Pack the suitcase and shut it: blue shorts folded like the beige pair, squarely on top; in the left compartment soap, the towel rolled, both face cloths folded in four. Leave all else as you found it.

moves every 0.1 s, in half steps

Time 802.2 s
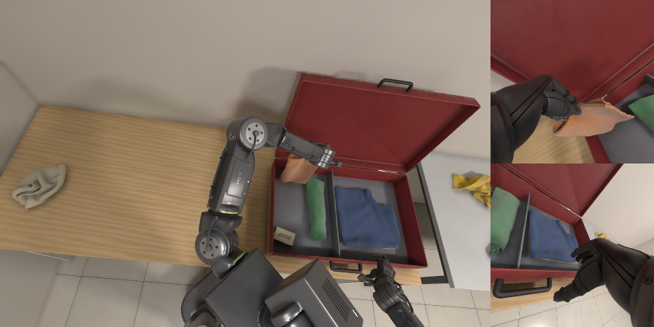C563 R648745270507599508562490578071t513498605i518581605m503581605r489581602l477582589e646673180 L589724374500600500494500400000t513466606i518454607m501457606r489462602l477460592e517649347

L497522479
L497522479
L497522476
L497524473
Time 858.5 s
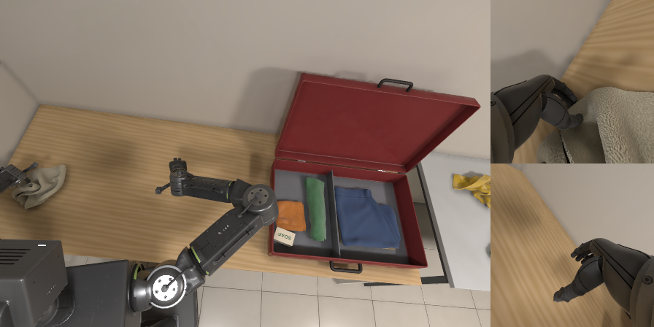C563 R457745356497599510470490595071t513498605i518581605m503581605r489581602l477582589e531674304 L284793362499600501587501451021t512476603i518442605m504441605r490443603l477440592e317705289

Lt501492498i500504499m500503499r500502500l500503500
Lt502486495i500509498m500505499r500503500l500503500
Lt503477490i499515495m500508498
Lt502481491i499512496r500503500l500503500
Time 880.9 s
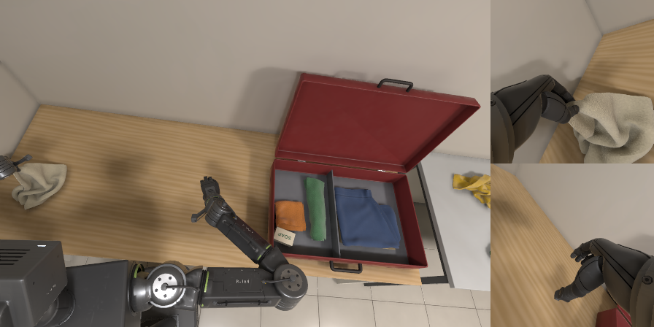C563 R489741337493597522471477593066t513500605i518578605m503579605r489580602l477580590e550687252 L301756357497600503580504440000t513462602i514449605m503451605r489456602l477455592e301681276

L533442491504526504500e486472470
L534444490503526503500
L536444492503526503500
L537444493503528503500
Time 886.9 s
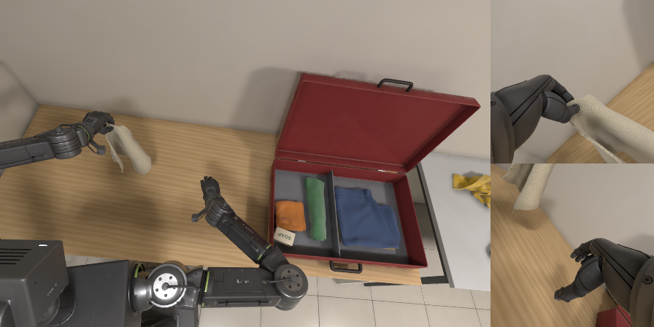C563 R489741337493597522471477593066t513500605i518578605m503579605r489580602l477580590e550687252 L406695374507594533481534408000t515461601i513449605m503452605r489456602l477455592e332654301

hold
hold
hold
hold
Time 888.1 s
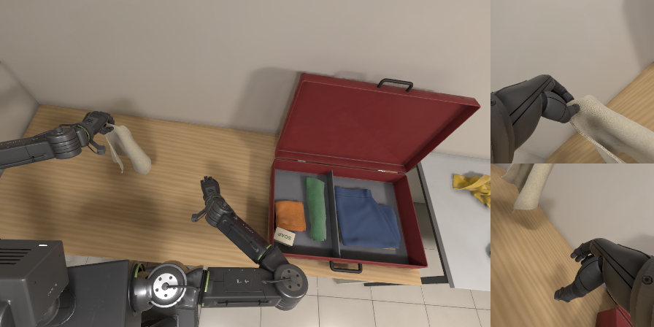C563 R489741337493597522471477593066t513500605i518578605m503579605r489580602l477580590e550687252 L406695374507594533481534408000t515461601i513449605m503452605r489456602l477455592e332654301

hold
hold
hold
hold
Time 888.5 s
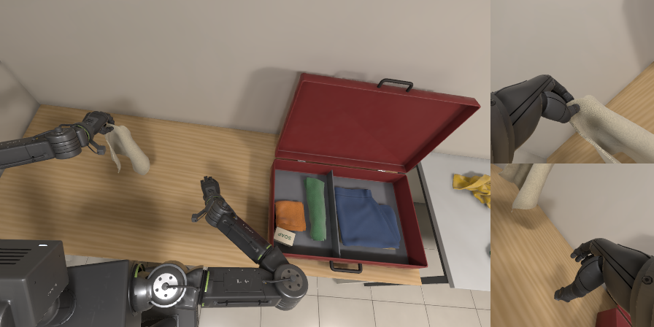C563 R489741337493597522471477593066t513500605i518578605m503579605r489580602l477580590e550687252 L406695374507594533481534408000t515461601i513449605m503452605r489456602l477455592e332654301

hold
hold
hold
hold
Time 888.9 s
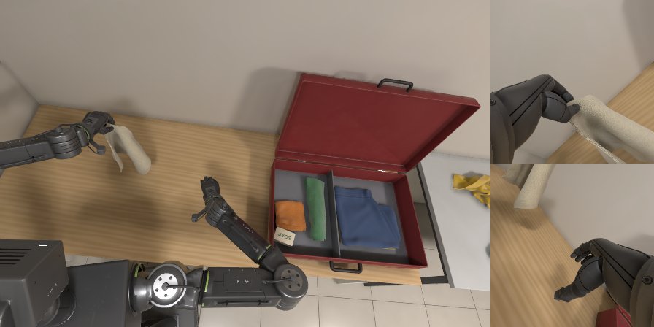C563 R489741337493597522471477593066t513500605i518578605m503579605r489580602l477580590e550687252 L406695374507594533481534408000t515461601i513449605m503452605r489456602l477455592e332654301

hold
hold
hold
hold
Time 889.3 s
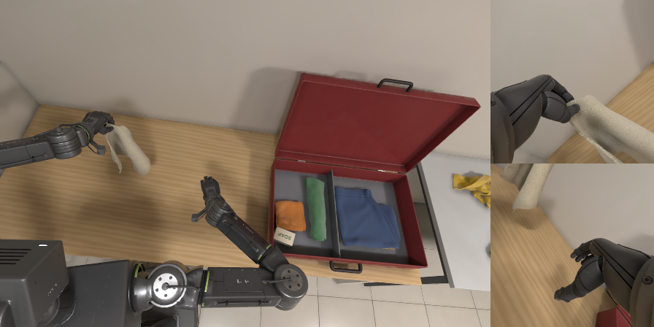C563 R489741337493597522471477593066t513500605i518578605m503579605r489580602l477580590e550687252 L406695374507594533481534408000t515461601i513449605m503452605r489456602l477455592e332654301

hold
hold
hold
hold
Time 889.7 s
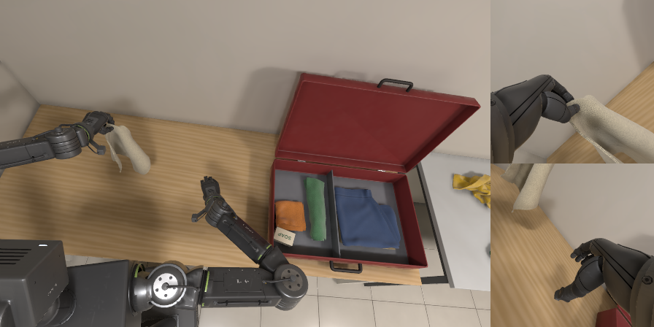C563 R489741337493597522471477593066t513500605i518578605m503579605r489580602l477580590e550687252 L406695374507594533481534408000t515461601i513449605m503452605r489456602l477455592e332654301

hold
hold
hold
hold
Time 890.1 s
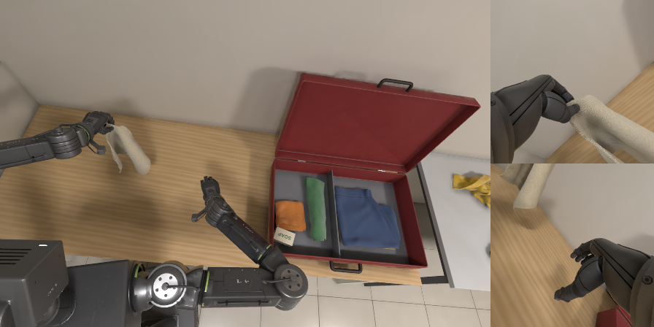C563 R489741337493597522471477593066t513500605i518578605m503579605r489580602l477580590e550687252 L406695374507594533481534408000t515461601i513449605m503452605r489456602l477455592e332654301

hold
hold
hold
hold
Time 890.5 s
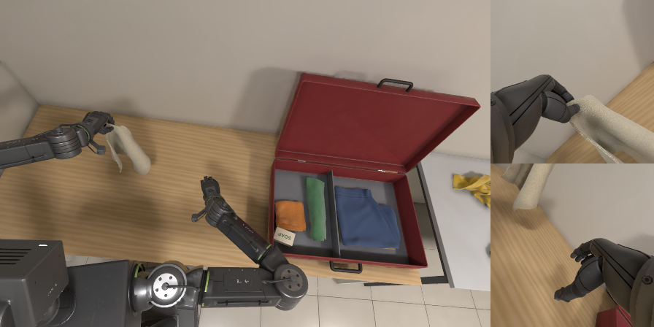C563 R489741337493597522471477593066t513500605i518578605m503579605r489580602l477580590e550687252 L406695374507594533481534408000t515461601i513449605m503452605r489456602l477455592e332654301

hold
hold
hold
hold
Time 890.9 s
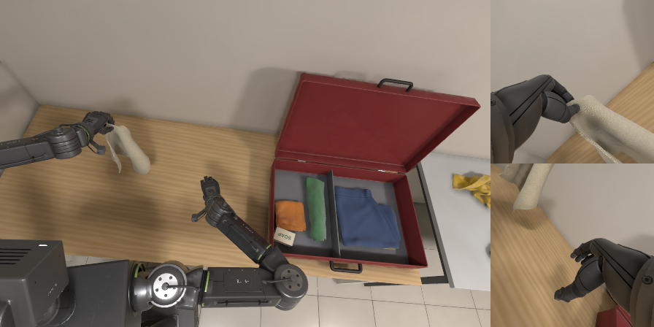C563 R489741337493597522471477593066t513500605i518578605m503579605r489580602l477580590e550687252 L406695374507594533481534408000t515461601i513449605m503452605r489456602l477455592e332654301

hold
hold
hold
hold
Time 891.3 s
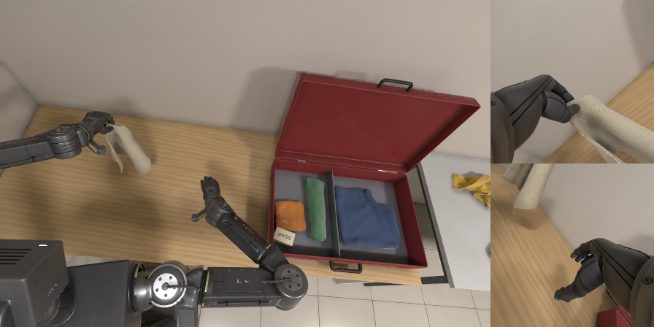C563 R489741337493597522471477593066t513500605i518578605m503579605r489580602l477580590e550687252 L406695374507594533481534408000t515461601i513449605m503452605r489456602l477455592e332654301

hold
hold
hold
hold
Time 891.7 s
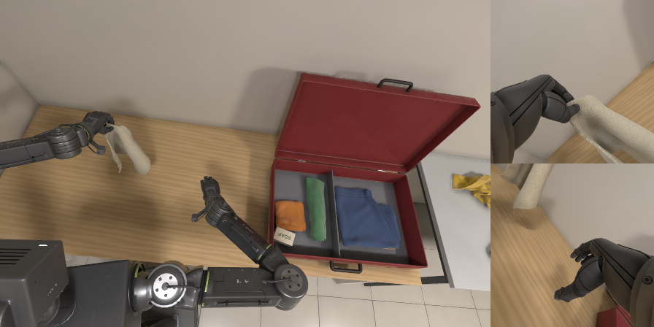C563 R489741337493597522471477593066t513500605i518578605m503579605r489580602l477580590e550687252 L406695374507594533481534408000t515461601i513449605m503452605r489456602l477455592e332654301

hold
hold
hold
hold
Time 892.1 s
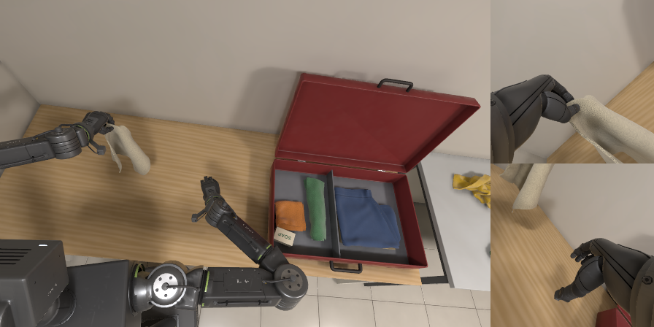C563 R489741337493597522471477593066t513500605i518578605m503579605r489580602l477580590e550687252 L406695374507594533481534408000t515461601i513449605m503452605r489456602l477455592e332654301

hold
hold
hold
hold
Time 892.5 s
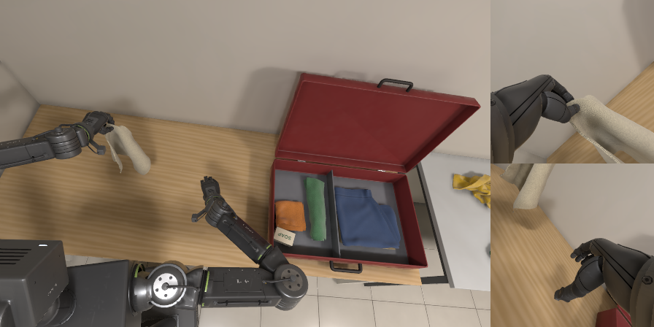C563 R489741337493597522471477593066t513500605i518578605m503579605r489580602l477580590e550687252 L406695374507594533481534408000t515461601i513449605m503452605r489456602l477455592e332654301

hold
hold
hold
hold
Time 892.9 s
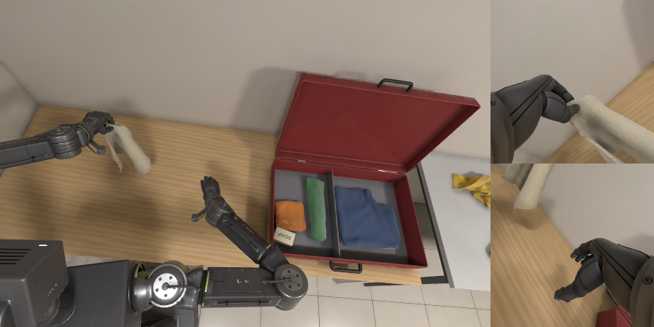C563 R489741337493597522471477593066t513500605i518578605m503579605r489580602l477580590e550687252 L406695374507594533481534408000t515461601i513449605m503452605r489456602l477455592e332654301

hold
hold
hold
hold
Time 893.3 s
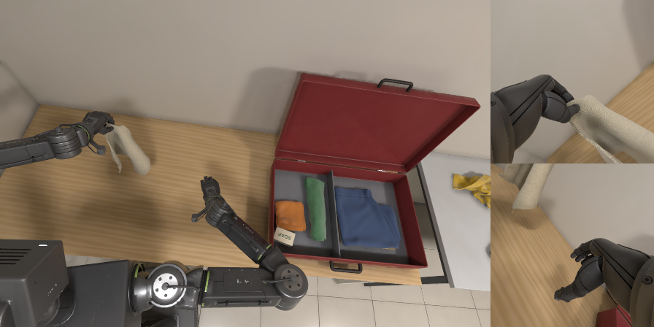C563 R489741337493597522471477593066t513500605i518578605m503579605r489580602l477580590e550687252 L406695374507594533481534408000t515461601i513449605m503452605r489456602l477455592e332654301

hold
hold
hold
hold
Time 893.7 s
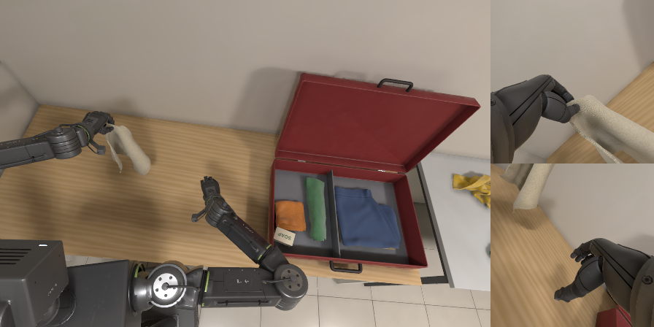C563 R489741337493597522471477593066t513500605i518578605m503579605r489580602l477580590e550687252 L406695374507594533481534408000t515461601i513449605m503452605r489456602l477455592e332654301

hold
hold
R500500500499500499500 L509500483497500500500
R503502500496500498500 L522504471496500501500e514488503
R506502503496502498500 L533506459493500501500
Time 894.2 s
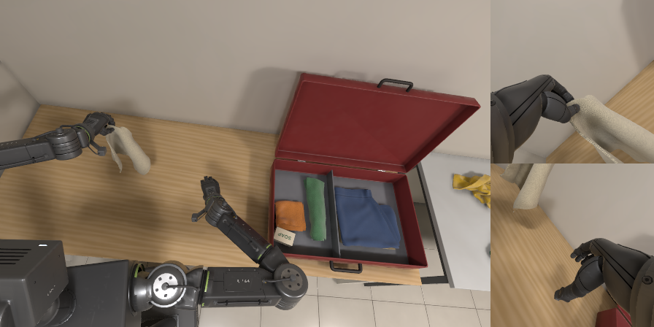C563 R489741337494598521471478593066t513500605i518578605m503579605r489580602l477580590e550687252 L408695373507594532481533407000t515461601i513449605m503452605r489456602l477455592e333654301

R506502503493502498500 L536508456493500501500
R504504504 L533510456493502501500
R501504504493500498500 L524512459493500501500
R500504506494498497500 L510518464493500501500
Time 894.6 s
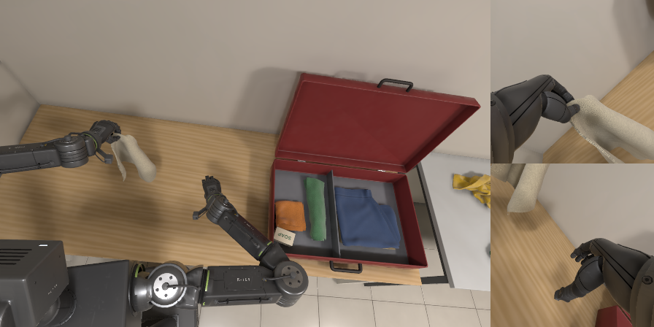C563 R490742338495598518472481594066t513500605i518578605m503579605r489580602l477580590e550686254 L413697366506596529481529406000t515461601i513449605m503452605r489456602l477455592e336652302

R497504506494498497500 L497520470493500501500
R494506505494496497500 L484526474493500501500
R493506504494494497500 L474528478493500501500
R491506505494494497500 L468528480493500501500e478508491
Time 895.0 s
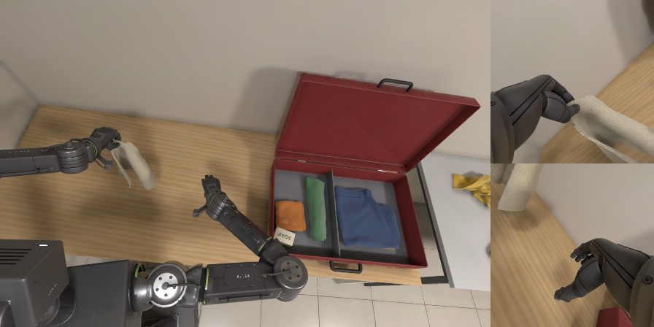C563 R490743339496599514470485594066t513500605i518578605m503579605r489580602l477580590e550685257 L412701362505597525481525405000t515461601i513449605m503452605r489456602l477455592e334653302

R491506505493494498500 L467528482493500501500e474510489
R490506507494494500500 L465530480493500501500e475508488
R487506507494494500500 L464534482493500501500
R483506505496494498500 L460538483
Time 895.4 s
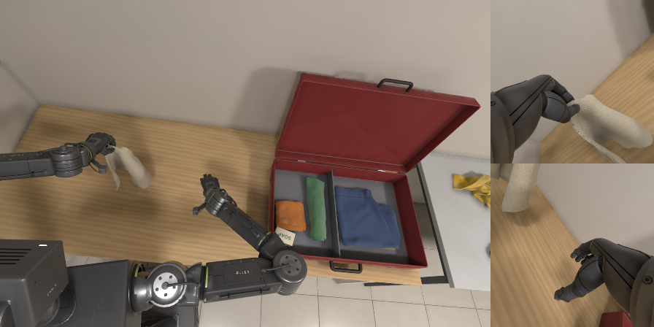C563 R489744340496599511466489593066t513500605i518578605m503579605r489580602l477580590e549684261 L407706359505598521481522404000t515461601i513449605m503452605r489456602l477455592e330655300

R479506503497494497500 L455540487496500501500
R474506502497494497500 L451546488494498503500
R472504502497494497500 L448548491493498501500
R470504500497494500500 L448550491493498501500
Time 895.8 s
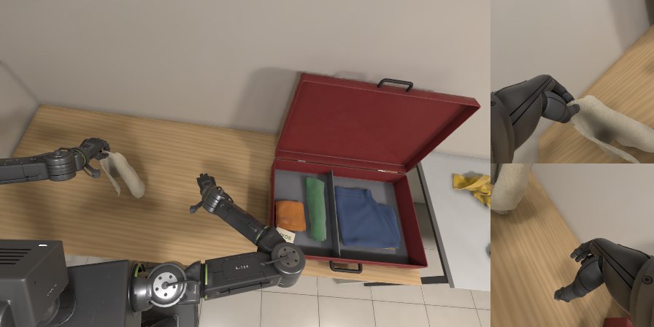C563 R485746341497600508463491593066t513500605i518578605m503579605r489580602l477580590e549684266 L399713357504598518481519404000t515462601i513449605m503452605r489456602l477455592e324659297

R469504502497494500500 L448550491494498500500
R469506502497494500500 L448550491496498501500e470524482
R469506502499494499500 L448550491496496501500e474522483
R472506502499494499500 L448552491494498503500
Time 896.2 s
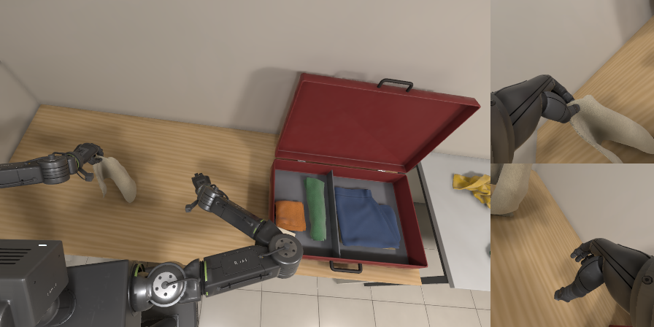C563 R480747341497600507460493591066t513500605i518578605m503579605r489580602l477580590e548683272 L391722356503599516482516403000t515462601i513449605m503452605r489456602l477455592e319663294

R472506502499492499500 L448550491494498503500
R472506502496494498500 L448550491494498500500
R469506502496494498500 L448550491494496500500
R469506502497494497500 L448550491
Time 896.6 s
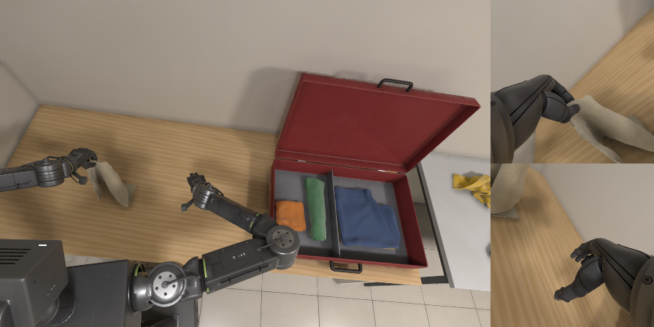C563 R476748342498600505457495590066t513500605i518578605m503579605r489580602l477580590e546682277 L383730355502599512483513402000t515462601i513449605m503452605r489456602l477455592e314668291

R469506502499494499500 L449552492496498501500
R469506502499494499500 L449550492496498501500
R467506500497494500500 L449552492494498503500e480518481
R463506501497492500500 L449548492496496501500e484516482
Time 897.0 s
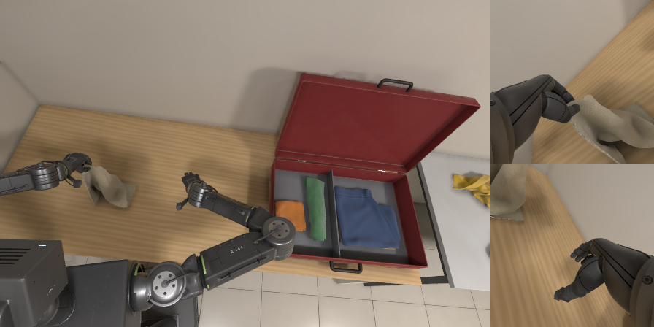C563 R471749343498600504454496589066t513500605i518578605m503579605r489580602l477580590e544682283 L375739354502600510485510402000t515462601i513449605m503452605r489456602l477455592e310672288

R459506500499490499500 L449548492496496501500
R455506501499490499500 L449548492496496501500
R453504500499490499500e474492551 L451548494494496500500
R452504501499490499500 L451548494494496500500
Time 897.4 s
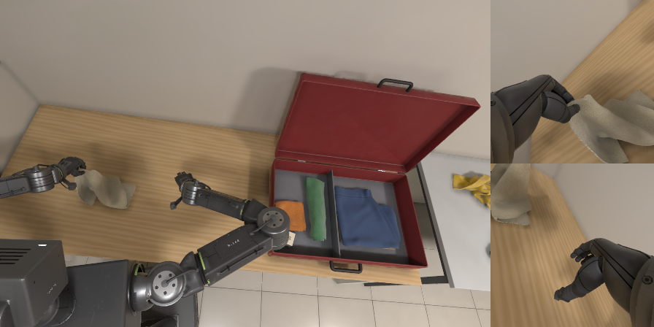C563 R464750343499600502449498586066t513500605i518578605m503579605r489580602l477580590e540681290 L367747353501600507487507401000t515462601i513449605m503452605r489456602l477455592e307675285

R452504501500488500500 L451548494496494501500
R452506501500488500500 L451546494496494501500
R450506499500488500500 L451546494
R450506499499490499500 L451546494496496501500
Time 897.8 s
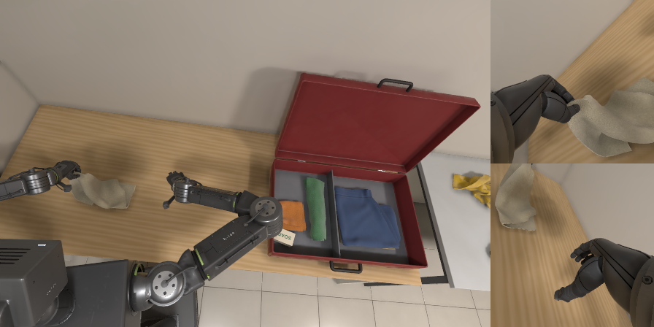C563 R456752344499600502443498582066t513500605i518578605m503579605r489580602l477580590e536681298 L359754353500600504489504401000t515462601i513449605m503452605r489456602l477455592e305679282

R452504501499490499500 L452548495496496501500
R452504501497490500500 L452548495496496501500
R452506501497490500500 L452546495497496500500e495514491
R452506501499490499500 L452544495497494500500
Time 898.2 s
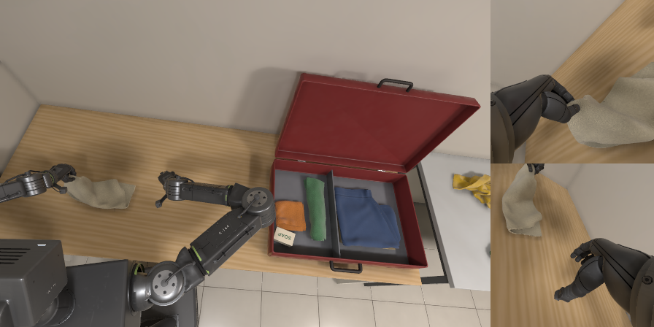C563 R448753344500600500439500579066t513500605i518578605m503579605r489580602l477580590e530681305 L351762353500600502491502400000t515462601i513449605m503452605r489456602l477455592e304682280

R452506501500490500500 L454542494497494500500
R453504500500490500500 L458538495
R453504500500490500500 L462532494
R453504500500490500500e459498535 L466528496499500501500
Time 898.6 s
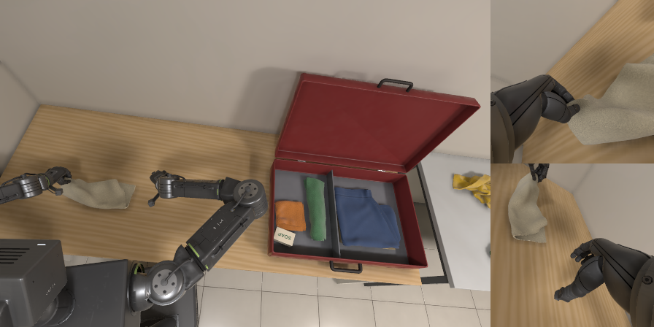C563 R441754345500600500435500576066t513500605i518578605m503579605r489580602l477580590e524681311 L344769352500600501494501400000t515462601i513449605m503452605r489456602l477455592e303684278

R453504500500492500500e460496534 L468524497
R455504501501492501500 L469522496e495518488
R455504501501492501500 L470520497
R455504501501492501500 L470522497
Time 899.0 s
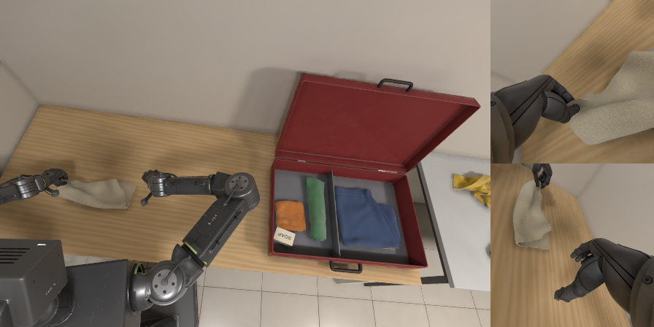C563 R433754345500600500431500572066t513500605i518578605m503579605r489580602l477580590e518681316 L338773352500600500494500400000t515462601i513449605m503452605r489456602l477455592e302686277

R456504500500492500500 L470522497
R455504498500492500500 L470522497
R453504500500492500500 L469520496
R455502501500492500500 L469520496
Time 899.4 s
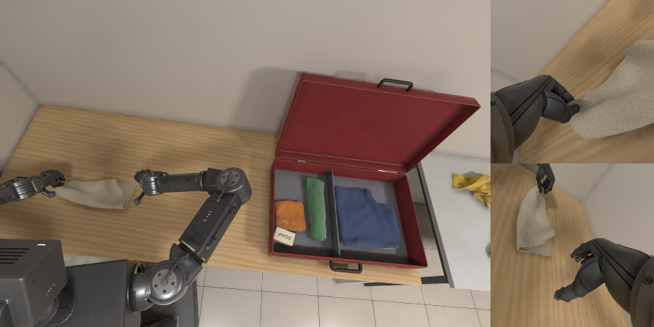C563 R426755345500600500428500569066t513500605i518578605m503579605r489580602l477580590e512682320 L333777352500600500494500400000t515462601i513449605m503452605r489456602l477455592e302688276

R457502501501492501500 L470520497
R470502500 L479514498
hold
hold
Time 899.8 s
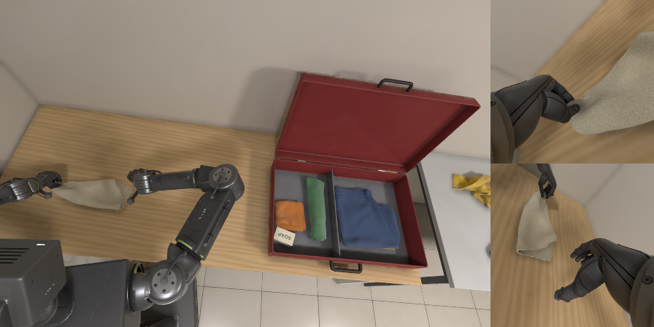C563 R420756346500600500425500567066t513500605i518578605m503579605r489580602l477580590e507683323 L329780352500600500494500400000t515462601i513449605m503452605r489456602l477455592e302689275

hold
hold
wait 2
L504500499
hold
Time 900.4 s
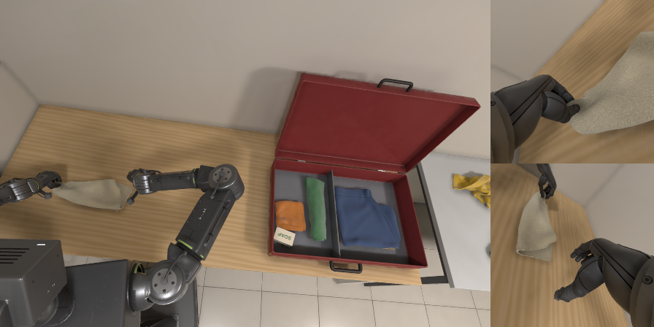C563 R420756346500600500425500567066t513500605i518578605m503579605r489580602l477580590e507683323 L329780352500600500494500400000t515462601i513449605m503452605r489456602l477455592e302689275

L504498499
hold
hold
R481504509499506499500t500505500i500494500m500494500r500495500l500495502
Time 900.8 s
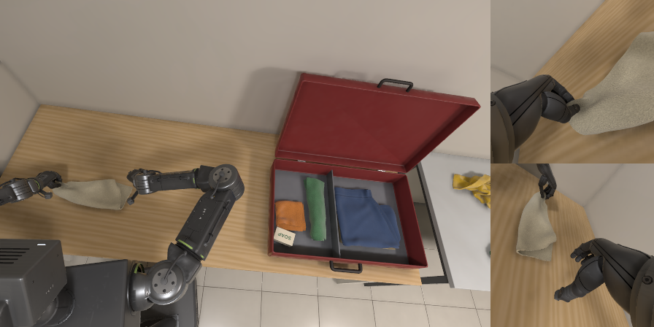C563 R420756346500600500425500567066t513500605i518578605m503579605r489579602l477580590e507683323 L330780352500600500494500400000t515462601i513449605m503452605r489456602l477455592e302689275

R460512521497512497500t500511500i500489500m500489500r500489500l500490502
R442516532497518497500t500505500i500497500m500499500r500494500l500495502e428514528
R436518534497520497500t501515499i500493500m500497499r500494500l500495500e420512528
R435518536499520499500t500501500i500497500m500497500l500498500
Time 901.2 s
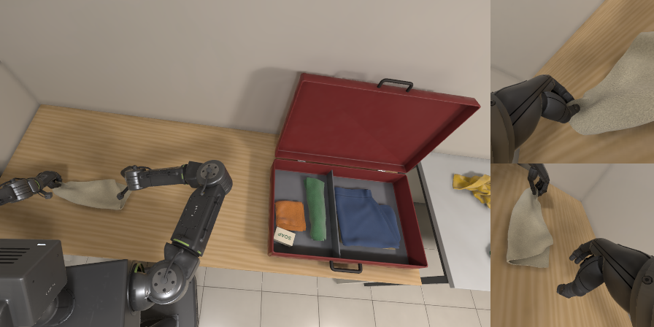C563 R411759351502600498432503573048t513511605i518570605m503573605r489571602l477572592e498685326 L330780352500600500494500400000t515462601i513449605m503452605r489456602l477455592e302689275

R436520534499520499500t500503500m500495500r500497500
R436518534499520499500t500501500m500499500
R436518534499522499500t500513498i500494499m500498499
R436518534499522499500t500499500i500499500m500498500
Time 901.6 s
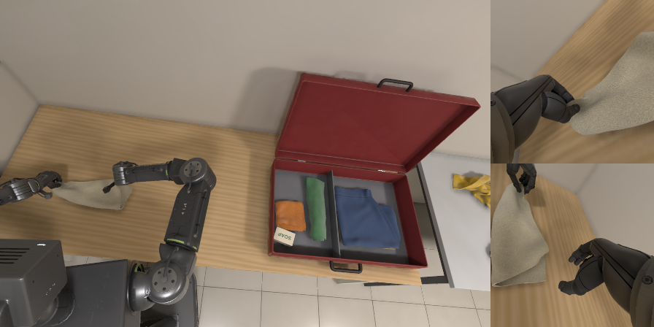C563 R400762357503600496441505581037t513517604i518565605m503569605r489569602l477570592e485688329 L330780352500600500494500400000t515462601i513449605m503452605r489456602l477455592e302689275

R436520534499522499500t500497500i500501500
R439518534499520499500
R441520530499520499500t500499500i500499500m500498500r500498500l500498500e415520497
R448520526499518499500i500499500
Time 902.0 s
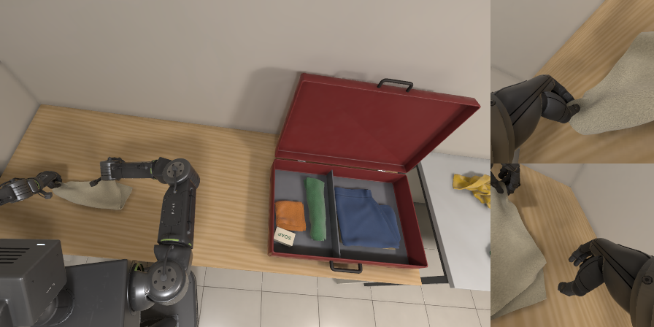C563 R390765363504600494451507587042t513512604i518566605m503567605r489568602l477569592e472692330 L330780352500600500494500400000t515462601i513449605m503452605r489456602l477455592e302689275

R453520519499518499500r500498500
R458520514499516499500
R463520510500516500500
R466522507500516500500
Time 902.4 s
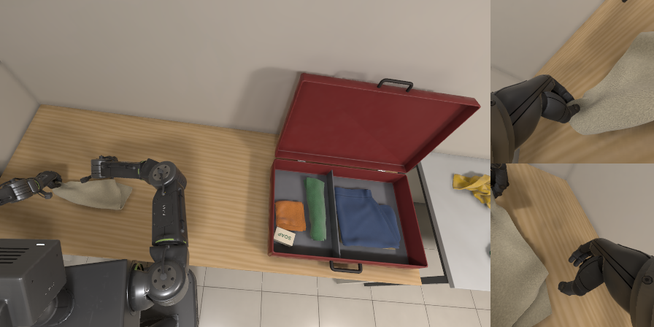C563 R383769365504600492459509591040t513513604i518566605m504566605r489566602l477568592e461695328 L330780352500600500494500400000t515462601i513449605m503452605r489456602l477455592e302689275

R466522507500516500500
R466522507500514500500
R464522506500514500500e446538474
R464520506500514500500e447544470
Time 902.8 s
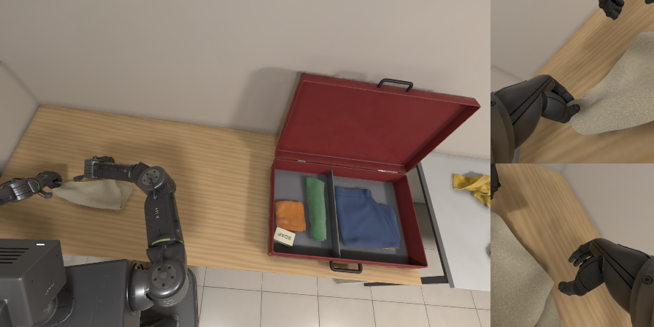C563 R377773367503600491466510594040t513513604i518566605m504566605r489566602l477568592e452699325 L330780352500600500494500400000t515462601i513449605m503452605r489456602l477455592e302689275

R469520504497514500500e448546467
R480516502e460534474
R492508500500506500500
hold
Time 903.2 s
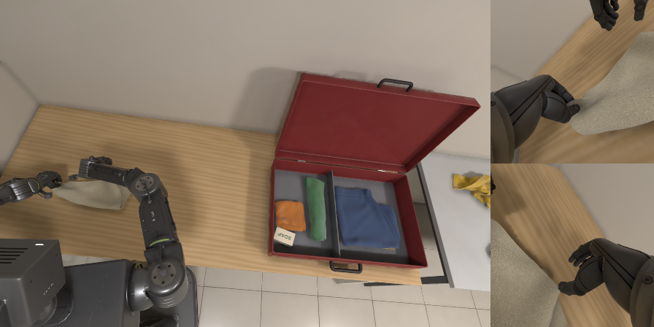C563 R373775368503599489472511595040t513513604i518566605m504566605r489566602l477568592e446705321 L330780352500600500494500400000t515462601i513449605m503452605r489456602l477455592e302689275

hold
R501498499
hold
hold
hold
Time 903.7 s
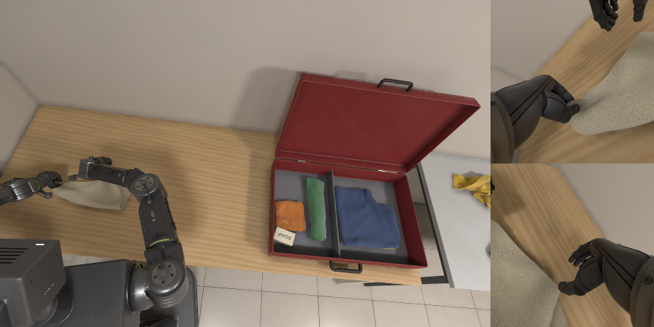C563 R373775368503599490472510595040t513513604i518566605m504566605r489566602l477568592e446705321 L330780352500600500494500400000t515462601i513449605m503452605r489456602l477455592e302689275

R505506493497500500500t500502500i500499500r500498500l500498500
R508512488494502500500t500512498i500494499m500497499
R509518483493502498500t500503500i500498500m500499500e498522491
R511518482492504497500t501513498i500493500m500496500e498526489
